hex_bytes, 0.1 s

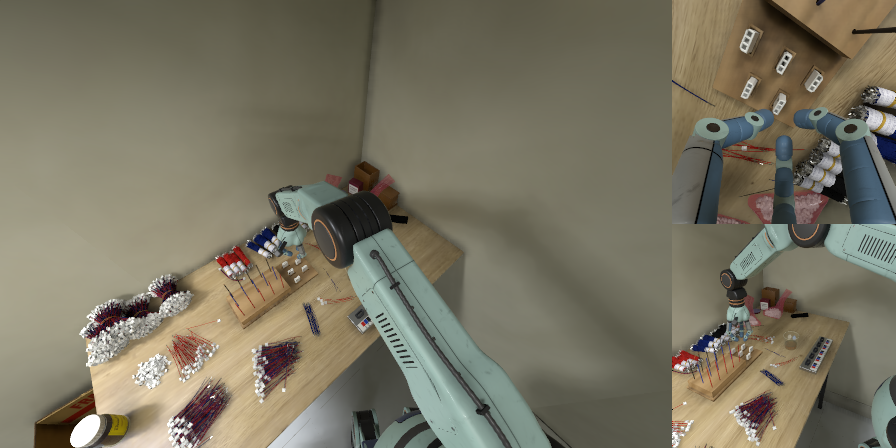R -145 726 495, 0 100 -1, -66 0 75, 23, tips 0 -20 146, 17 10 147, -17 10 147. Base. Camera 796, 0 76 66, 100 0 0

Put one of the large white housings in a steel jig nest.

8087F688080180081ED59800800800800800800800800800800800800
